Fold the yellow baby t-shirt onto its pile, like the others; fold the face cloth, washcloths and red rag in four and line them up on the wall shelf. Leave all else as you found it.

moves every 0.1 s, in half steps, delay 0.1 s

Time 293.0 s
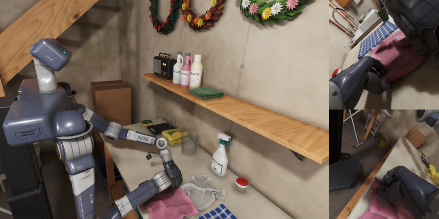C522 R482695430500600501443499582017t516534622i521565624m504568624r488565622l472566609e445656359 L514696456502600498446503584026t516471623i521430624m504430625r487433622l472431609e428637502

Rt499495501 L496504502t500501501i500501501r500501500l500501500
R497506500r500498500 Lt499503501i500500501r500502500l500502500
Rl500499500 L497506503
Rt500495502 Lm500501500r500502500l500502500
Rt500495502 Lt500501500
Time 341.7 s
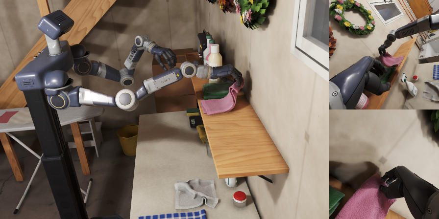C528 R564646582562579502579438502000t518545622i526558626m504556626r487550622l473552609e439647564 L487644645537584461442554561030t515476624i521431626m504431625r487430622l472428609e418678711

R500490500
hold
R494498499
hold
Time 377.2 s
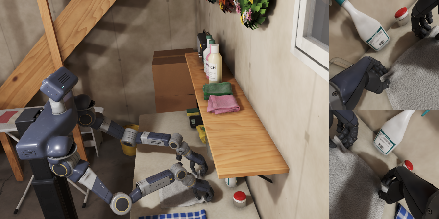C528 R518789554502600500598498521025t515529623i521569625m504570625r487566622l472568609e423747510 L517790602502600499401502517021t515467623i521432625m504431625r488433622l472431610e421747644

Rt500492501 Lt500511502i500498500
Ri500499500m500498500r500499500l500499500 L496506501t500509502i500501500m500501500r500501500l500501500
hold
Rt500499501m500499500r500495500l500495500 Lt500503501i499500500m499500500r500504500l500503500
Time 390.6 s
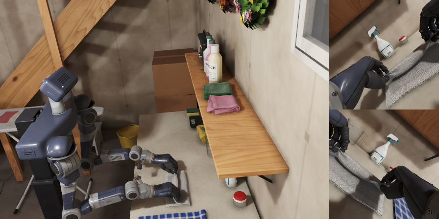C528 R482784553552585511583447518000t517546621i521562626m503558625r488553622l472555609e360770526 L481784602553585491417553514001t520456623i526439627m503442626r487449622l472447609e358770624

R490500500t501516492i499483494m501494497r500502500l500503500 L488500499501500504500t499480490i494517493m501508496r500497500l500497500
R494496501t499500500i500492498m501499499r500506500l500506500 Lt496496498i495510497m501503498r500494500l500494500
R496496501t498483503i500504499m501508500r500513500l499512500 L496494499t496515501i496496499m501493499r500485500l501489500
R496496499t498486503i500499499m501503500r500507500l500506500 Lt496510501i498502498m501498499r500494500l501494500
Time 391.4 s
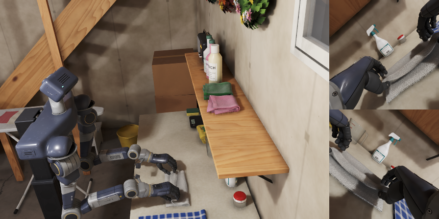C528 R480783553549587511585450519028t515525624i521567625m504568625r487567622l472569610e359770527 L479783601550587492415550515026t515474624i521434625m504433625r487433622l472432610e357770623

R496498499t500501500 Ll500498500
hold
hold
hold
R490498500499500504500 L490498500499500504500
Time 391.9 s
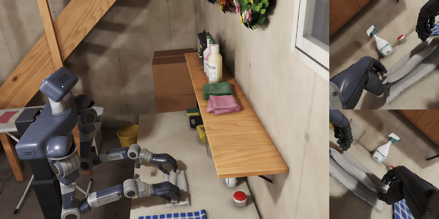C528 R480783553549587511585450519030t515524624i521569625m504570625r487570622l473571609e359770527 L478783601550587492415550515030t515476624i521431625m504431625r487431622l472429609e357770623

R480498498498500508500 L480498500500500508500e494498489
R470498498497500514500 L469498500501502515500e491498486
R464500498496502518500e491498512 L463500500502500519500
R459498499496502520500e496498509 L461498500504500521500
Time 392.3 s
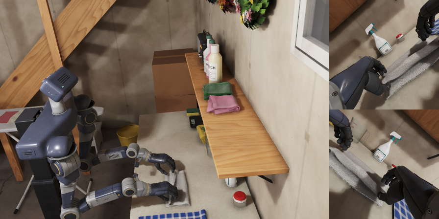C528 R477783552545589510587454519030t515524624i521569625m504570625r487570622l473571609e358770528 L476783601546589492413546515030t515476624i521431625m504431625r487431622l472429609e355770621

R460496498493500523500e504500499 L460496498503500523500
R461496500493498525500e515504487 L462496498503500525500
R465494499495500525500e526506475 L464494498503500525500
R476482499495500522500 L474480498503500523500
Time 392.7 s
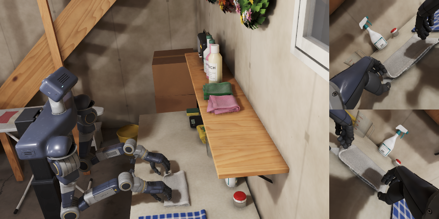C528 R467783552528596506594471521030t515524624i521569625m504570625r487570622l473571609e358770529 L466783601528596495406529516030t515476624i521431625m504431625r487431622l472429609e356770622

R486468499496500520500 L486468497504500519500
R492460500496500520500 L494462499502500519500
R494460501496500518500 L494460499502502519500
R496466501497500514500 L496466499503502515500
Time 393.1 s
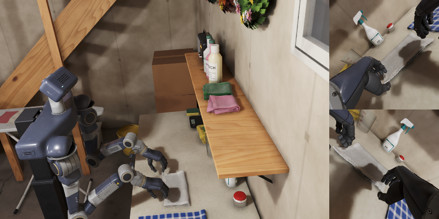C528 R463777552513599503597487521030t515524624i521569625m504570625r487570622l473571609e371771516 L461777601513599497402513516030t515476624i521431625m504431625r487431622l472429609e369771635

R496474501498500510500 L496474501502500511500
R496486501 L496484501
R496494499
hold
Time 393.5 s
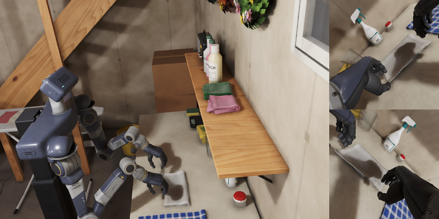C528 R462772552506600501598494521030t515524624i521569625m504570625r487570622l473571609e383768508 L461772601505600499402505517030t515476624i521431625m504431625r487431622l472429609e382768643

L498500500
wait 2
R498500500
R498500500
R498500500
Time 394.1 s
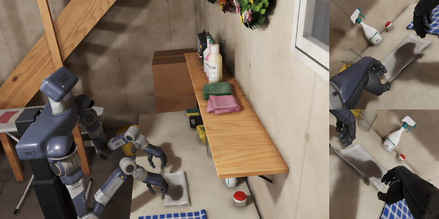C528 R462772552505600501598494521030t515524624i521569625m504570625r487570622l473571609e383768508 L461772601505600499402505517030t515476624i521431625m504431625r487431622l472429609e382768643

hold
hold
R503498505500492502500t500493500i500507500m500507500r500507500l500508500 L500494510500504498500
R506496511500484502500 L501488523499506496500
R510494519500476502500m500505500 L506482538499510496500
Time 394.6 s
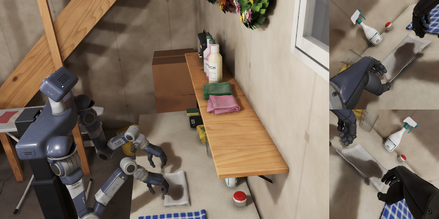C528 R463771553505600501597495525037t515521624i521573625m504573625r487574622l473576610e384768508 L461771603506600499402506519030t515476624i521431625m504431625r487431622l472429609e381768643

R513494525498470502500 L508478547499514496500
R517494528497468503500 L509476553499516494500
R517494528499468504500 L507478553499516494500
R515492526500468502500 L508478551499516496500
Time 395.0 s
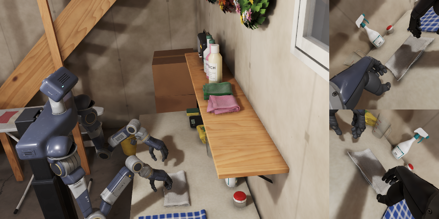C528 R466771557503600500590498543043t515518624i521576625m504576625r487577622l473579609e393765504 L463767611509600497404509527030t515476624i521431625m504431625r487431622l472429609e380768645

R515492526500468502500 L508476551499516496500e507490532
R516496530500468502500 L507476553497516493500e507490534
R517498536500466502500 L509478553497518493500e505488532
R516502542498466502500 L509478555497520493500e509486535
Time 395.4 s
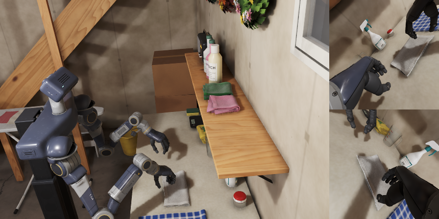C528 R470770564500600500575500566044t515518624i521576625m504576625r487577622l473579609e403760501 L466762624513599494410514540030t515476624i521431625m504431625r487431622l472429609e381766651

R517506546498468502500 L509478555495520493500
R514508550500468502500 L509478555495522493500
R514506550500468500500 L508476557495522493500
R516508548498466500500 L508476557495522495500
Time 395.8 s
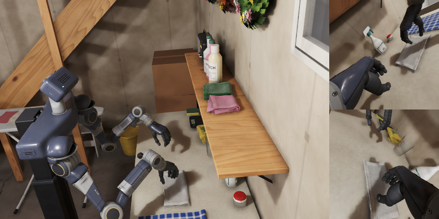C528 R474771575499600498556502583044t515518624i521576625m504576625r487577622l473579609e413754503 L469757636517598489418520554030t515476624i521431625m504431625r487431622l472429609e383763658

R516508548498466500500 L509478555497522495500
R514508550500468502500 L509478553497520493500
R512510552500468502500 L508480551495520493500
R511516553500468500500 L506482546493518492500
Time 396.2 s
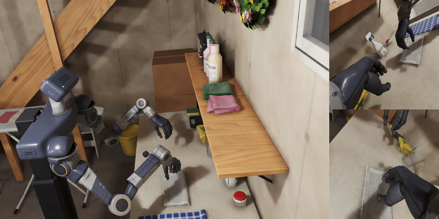C528 R478773586498600496533504594044t515518624i521576625m504576625r487577622l473579609e422748508 L471752648519597483429525566030t515476624i521431625m504431625r487431622l472429609e386758667

R509520555500468498500 L505484544493518494500
R507522555500468498500 L503486542495516495500
R507522553500468500500e528466549 L504488540495516495500
R505518542500474500500 L504490531495512495500
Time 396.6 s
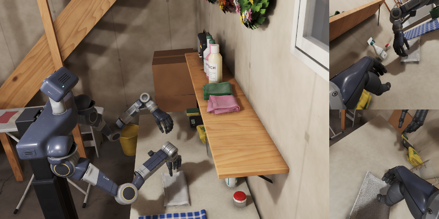C528 R480778598499600495509505599044t515518624i521576625m504576625r487577622l473579609e429742518 L473749658520595475439532573030t515476624i521431625m504431625r487431622l472429609e389753672

R502512529500482498500 L502492521497510497500
R499506514502490498500 L498494508
hold
R499498496500500500500
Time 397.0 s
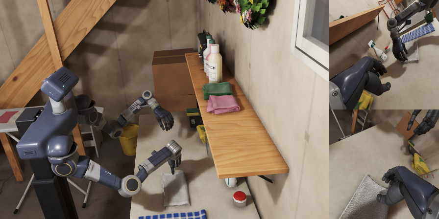C528 R481780604500600495497505600044t515518624i521576625m504576625r487577622l473579609e433738525 L474748662520594472444535576030t515476624i521431625m504431625r487431622l472429609e391750675

L498498498
hold
R496502499
R497512497
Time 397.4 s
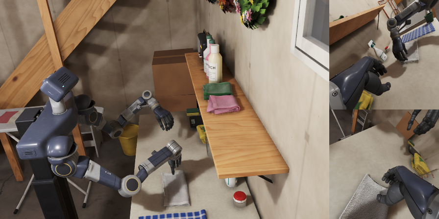C528 R481780604500600495497505600044t515518624i521576625m504576625r487577622l473579609e433737525 L474748662520594472444534576030t515476624i521431625m504431625r487431622l472429609e391750675

R497524495
R497530495
R497528495502502500500
R497518495
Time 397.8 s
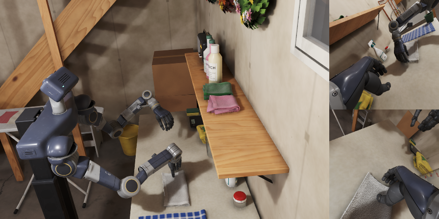C528 R481786604500600495497505600044t515518624i521576625m504576625r487577622l473579609e431739525 L474748662520594472444534576030t515476624i521431625m504431625r487431622l472429609e391750675

hold
hold
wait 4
R497496497
hold
